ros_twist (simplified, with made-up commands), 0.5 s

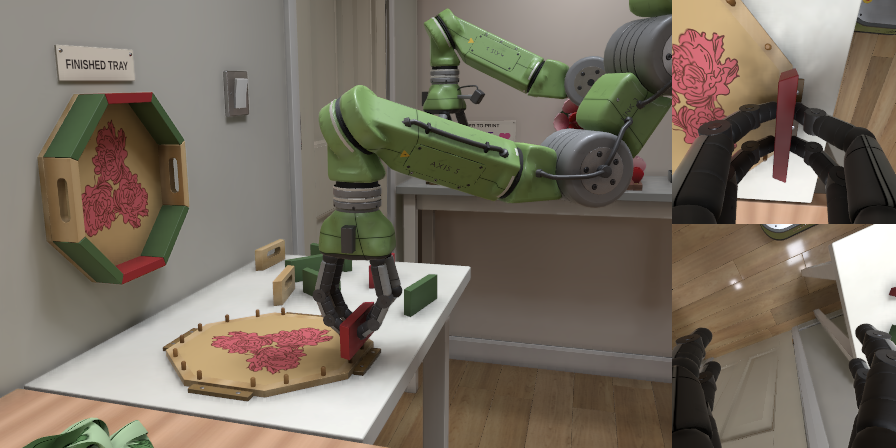R 474 -222 202, 0 0 -100, 34 94 0, 126, tips 18 -74 147, 18 74 147, -18 74 147, -18 -74 147. L 455 423 54, 2 0 -100, -100 -6 -2, 7, tips 18 12 145, 18 -11 146, -18 -13 146, -18 10 146. Base. Camera 187 1211 351, 34 -92 -20, -94 -35 -2

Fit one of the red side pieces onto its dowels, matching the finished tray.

right_twist: {linear: {x: -0.001, y: -0.001, z: 0.000}, angular: {x: 0.00, y: 0.00, z: 0.00}}
right_gripper: {position: 0.126}
right_thumb: {thumb_x: 0.000, thumb_y: 0.000, thumb_z: 0.000}
right_index: {index_x: 0.000, index_y: 0.000, index_z: 0.000}
right_middle: {middle_x: 0.000, middle_y: 0.000, middle_z: 0.000}
right_ring: {ring_x: 0.000, ring_y: 0.000, ring_z: 0.000}
left_twist: {linear: {x: 0.001, y: -0.001, z: -0.037}, angular: {x: 0.00, y: 0.00, z: 0.00}}
left_gripper: {position: 0.000}
left_thumb: {thumb_x: 0.000, thumb_y: 0.000, thumb_z: 0.000}
left_index: {index_x: 0.000, index_y: 0.000, index_z: 0.000}
left_middle: {middle_x: 0.000, middle_y: 0.000, middle_z: 0.000}
left_ring: {ring_x: 0.000, ring_y: 0.000, ring_z: 0.000}
cmd_vel: {linear: {x: 0.000, y: 0.000}, angular: {z: 0.000}}
